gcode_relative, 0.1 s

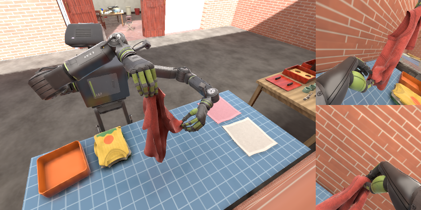R 520 131 1314, 57 10 -82, 81 13 58, 0, tips 15 39 125, 22 50 126, 5 47 126, -13 47 122, -27 49 109. L 509 296 1055, -21 -83 -51, -92 35 -18, 17, tips 15 -33 124, 22 -63 127, 4 -67 126, -13 -66 123, -29 -68 110. Base. Camera 872 -21 1607, -66 32 -68, 43 90 0

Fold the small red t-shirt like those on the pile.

T2 G91 G1 X-0.6 Y-0.1 Z0.7 A0.2 B0.6 C-0.2 S47.2
T2 M100 (thumb) -0.1 -2.3 0.4
T2 M100 (middle) -0.1 -2.1 0.0
T2 M100 (ring) -0.2 -2.4 0.0
